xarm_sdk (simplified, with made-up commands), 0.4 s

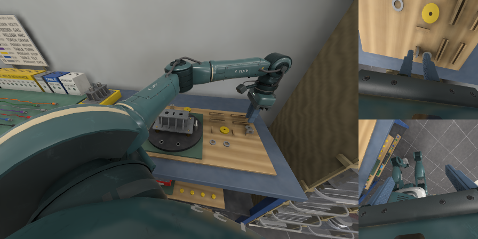R 303 -180 344, 0 0 -100, 0 -100 0, 110. L 568 165 116, -1 -1 -100, 77 64 -1, 22. Base. Head 49 40. Camera 85 64 433, 50 58 -64, 76 -65 0
right.set_servo_cartesian([303.1, -179.9, 343.7, 180.0, 0.0, 0.0])
right.set_gripper_position(850)
left.set_servo_cartesian([568.1, 165.2, 116.0, -179.4, 0.0, 129.8])
left.set_gripper_position(167)
base.move(0.0, 0.0, 0.0)
head.move(49.1, 39.9)

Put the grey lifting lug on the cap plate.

right.set_servo_cartesian([303.1, -179.8, 343.6, 180.0, 0.0, 0.0])
left.set_servo_cartesian([590.4, 143.1, 74.6, -179.5, 0.4, 129.7])
